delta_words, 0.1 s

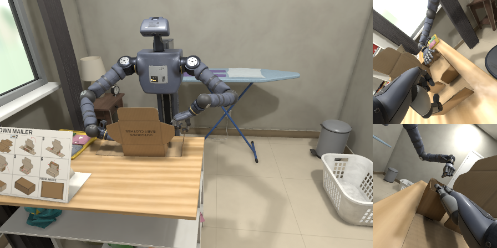R -345 731 1151, 55 83 8, 83 -54 -12, 30, tips 55 104 75, 26 143 97, 4 153 102, -17 145 98, -40 123 85. L -58 630 1107, -17 98 -11, 98 15 -14, 12, tips 17 -28 107, 17 -66 108, 6 -44 75, -10 -40 66, -22 -39 59. Base. Camera 745, -2 47 88, 100 3 0

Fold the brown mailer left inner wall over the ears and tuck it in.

R down 12 away 3 tipnear 1 open 4t504497503i500500500m500500500r500500500l499499501 L right 26 up 8 away 5 tipaway 7 tipleft 2 close 1t500501500i500500500m500500500r500500500l500500500 B500500500
